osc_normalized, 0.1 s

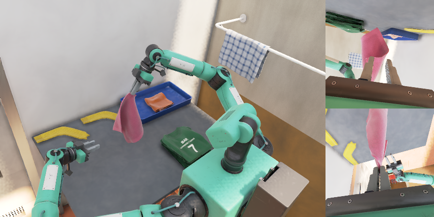R 622 25 403, 10 49 -87, -98 20 0, 3. L 623 245 178, 13 -96 -26, 99 14 0, 26. Base. Camera -193 639 1100, 56 -57 -61, -66 -75 9

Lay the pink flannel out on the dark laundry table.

[-0.001, -0.003, 0.002, -0.005, 0.001, -0.085, 1.00, 0.003, -0.035, 0.016, 0.000, 0.002, 0.055, 0.52, 0.000, 0.000, 0.000]
